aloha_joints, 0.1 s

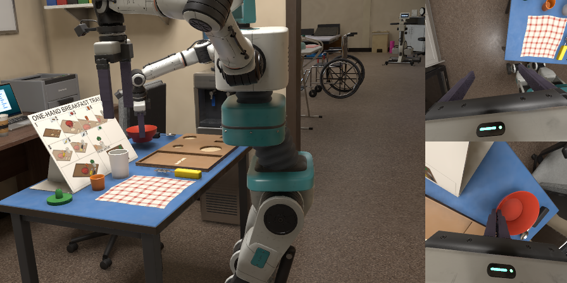R joints 88 47 -107 69 82 -74 8, 566 -428 835, 7 -22 -97, 29 -93 23, 3. L joints -6 119 24 113 123 -93 32, 348 366 1109, 0 0 -100, 0 -100 0, 128. Torso joints 365. Base. Camera -89 1482 1331, 17 -95 -26, -98 -17 -4
[-0.108, 2.072, 0.419, 1.977, 2.142, -1.618, 0.556, 1.00, 1.540, 0.827, -1.873, 1.211, 1.426, -1.283, 0.136, 0.02, 0.365, 0.000, 0.000, 0.000]

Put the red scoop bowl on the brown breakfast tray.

[-0.106, 2.072, 0.419, 1.978, 2.142, -1.618, 0.556, 1.00, 1.547, 0.829, -1.870, 1.216, 1.424, -1.293, 0.138, 0.00, 0.365, 0.000, 0.000, 0.000]
